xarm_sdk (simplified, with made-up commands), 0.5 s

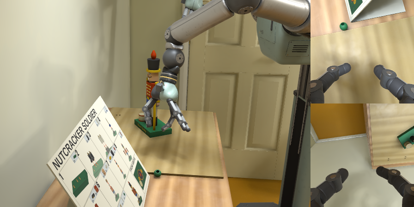R 441 -178 386, 23 -5 -97, 20 98 0, 44, tips 0 -32 145, 23 103 129, 0 30 146, -23 102 130. L 600 343 127, 25 37 -90, 90 -44 6, 36, tips 0 28 145, 23 -102 130, 0 -26 146, -23 -102 129. Base. Camera 668 1479 590, -5 -95 -32, -100 5 2
right.set_servo_cartesian([441.0, -178.4, 386.0, -180.0, 13.8, 168.6])
right.set_gripper_position(298)
right.move_thumb(0.0, -31.8, 145.0)
right.move_index(23.0, 102.7, 129.1)
right.move_middle(0.0, 30.2, 146.4)
right.move_ring(-23.0, 102.0, 129.7)
left.set_servo_cartesian([599.9, 343.4, 127.3, 175.9, -26.1, 65.6])
left.set_gripper_position(243)
left.move_thumb(0.0, 27.8, 144.6)
left.move_index(23.0, -102.3, 129.5)
left.move_middle(0.0, -25.9, 146.3)
left.move_ring(-23.0, -102.4, 129.5)
base.move(0.0, 0.0, 0.0)

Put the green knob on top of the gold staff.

right.set_servo_cartesian([441.1, -178.3, 385.9, -179.9, 13.8, 168.6])
right.set_gripper_position(297)
right.move_thumb(0.0, -31.4, 144.9)
right.move_index(23.0, 102.7, 129.3)
right.move_middle(0.0, 30.3, 146.3)
right.move_ring(-23.0, 103.1, 128.7)
left.set_servo_cartesian([593.8, 435.4, 73.9, 180.6, -45.8, 55.3])
left.move_thumb(0.0, 27.5, 144.5)
left.move_index(23.0, -102.5, 129.4)
left.move_middle(0.0, -26.0, 146.2)
left.move_ring(-23.0, -102.3, 128.8)
base.move(0.0, -0.1, 0.0)
